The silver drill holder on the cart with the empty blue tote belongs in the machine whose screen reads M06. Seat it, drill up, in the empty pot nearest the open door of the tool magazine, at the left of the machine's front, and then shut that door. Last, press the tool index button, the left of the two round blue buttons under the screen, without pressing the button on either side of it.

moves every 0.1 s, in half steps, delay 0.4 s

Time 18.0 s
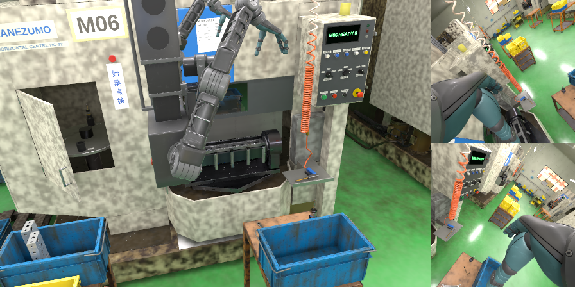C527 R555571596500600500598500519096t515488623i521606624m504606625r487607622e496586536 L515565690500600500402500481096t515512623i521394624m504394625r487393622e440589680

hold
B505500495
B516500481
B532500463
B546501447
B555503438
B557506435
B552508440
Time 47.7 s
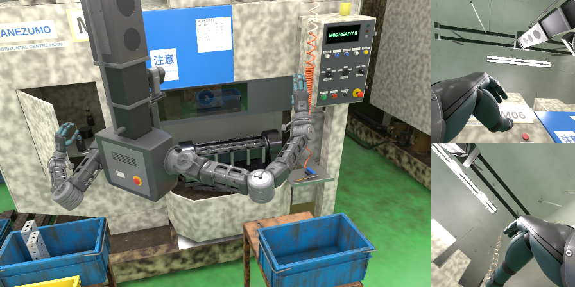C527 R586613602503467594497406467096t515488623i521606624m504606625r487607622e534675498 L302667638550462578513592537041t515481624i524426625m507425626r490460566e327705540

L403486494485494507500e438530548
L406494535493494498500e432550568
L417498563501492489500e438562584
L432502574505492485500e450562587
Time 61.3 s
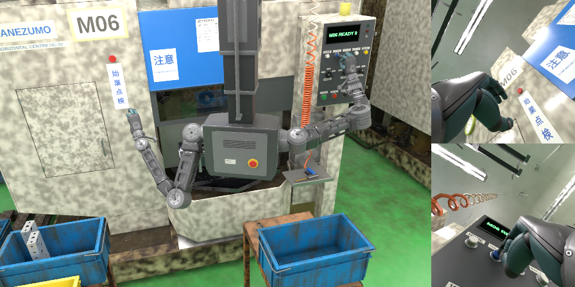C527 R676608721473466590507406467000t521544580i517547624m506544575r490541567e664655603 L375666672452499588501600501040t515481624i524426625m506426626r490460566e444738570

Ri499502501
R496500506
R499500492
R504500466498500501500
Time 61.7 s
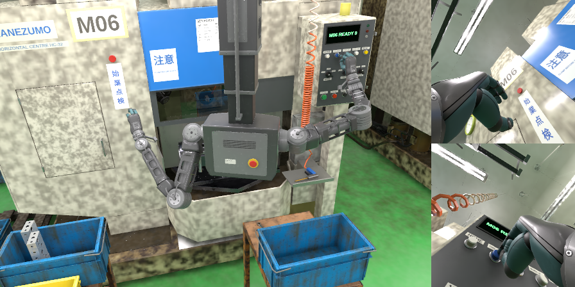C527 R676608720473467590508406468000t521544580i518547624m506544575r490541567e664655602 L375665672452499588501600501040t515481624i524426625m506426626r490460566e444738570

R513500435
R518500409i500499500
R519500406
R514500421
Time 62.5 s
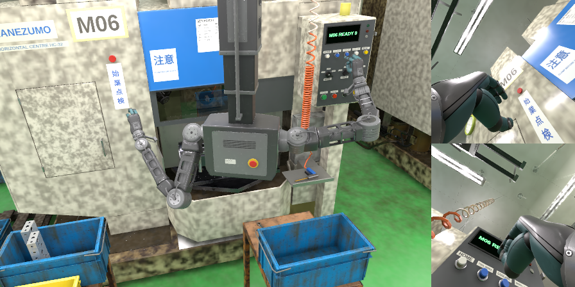C527 R680609701473467591508406468000t521544580i517548625m506544575r490541567e668662585 L375665672452499588501600501040t515481624i524426625m506426626r490460566e444738570

hold
Rt500500502i500503501
Rt499499515i499516504m500501508r500499503
Rt497484537i500532505m499512532r499499521
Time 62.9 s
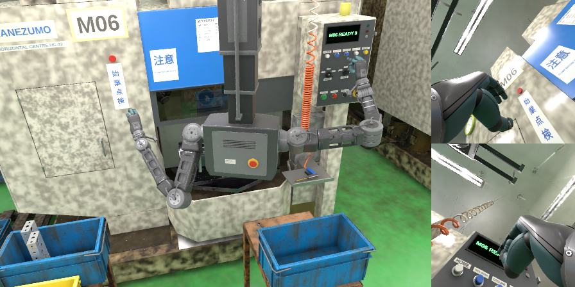C527 R681608696473467591508406468000t521544580i517547624m506544575r490541567e668665579 L375665672452499588501600501040t515481624i524426625m506426626r490460566e444738570

Rt495456541i501549500m498533546r498523548
Rt496450528i503538498m498554540r497559551
Rt497459508i502529495m499547520r498560533
Ri503514497r499541508
Rt499491498i502508498m500515500r500519498
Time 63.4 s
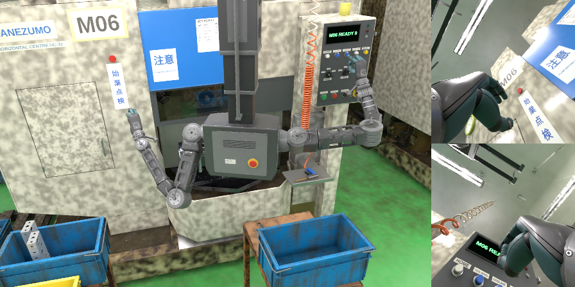C527 R681608696473467590508406468005t519538606i517569629m505547595r490538579e668665579 L375665672452499588501600501040t515481624i524426625m506426626r490460566e444738570

Rr500510498
Rr500506499
hold
hold
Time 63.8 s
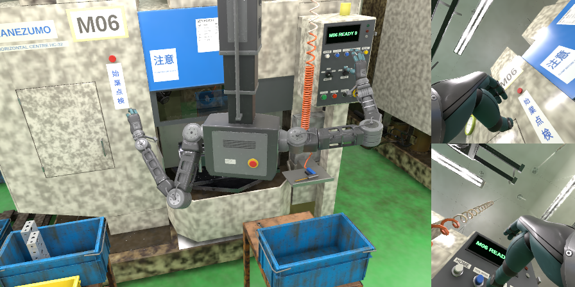C527 R681608696473467590508406468096t515491624i520604625m504599626r487599623e668665579 L375665672452499588501600501040t515481624i524426625m506426626r490460566e444738570

hold
hold
hold
hold
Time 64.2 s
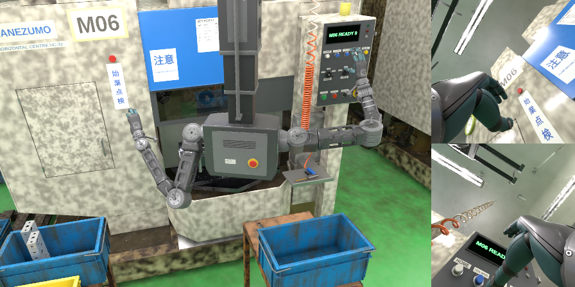C527 R681608696473467590508406468096t515487623i521604625m504606626r487607621e668665579 L375665672452499588501600501040t515481624i524426625m506426626r490460566e444738570

hold
hold
hold
hold
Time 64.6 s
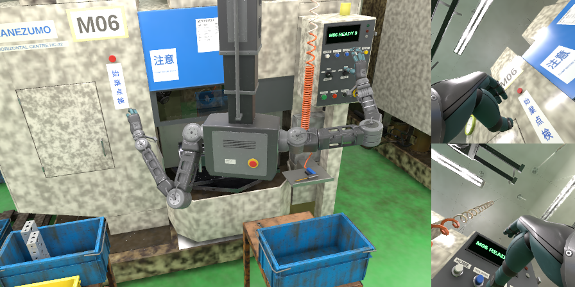C527 R681608696473467590508406468096t515487623i521604625m504606626r487607621e668665579 L375665672452499588501600501040t515481624i524426625m506426626r490460566e444738570

hold
hold
hold
hold
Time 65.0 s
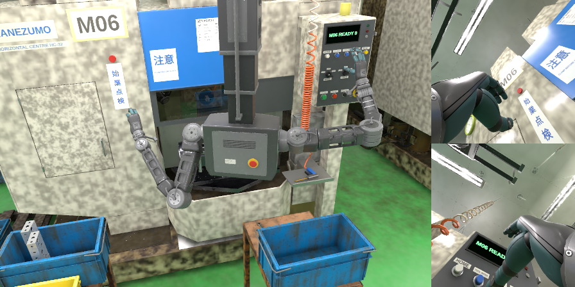C527 R681608696473467590508406468096t515487623i521604625m504606626r487607621e668665579 L375665672452499588501600501040t515481624i524426625m506426626r490460566e444738570

done
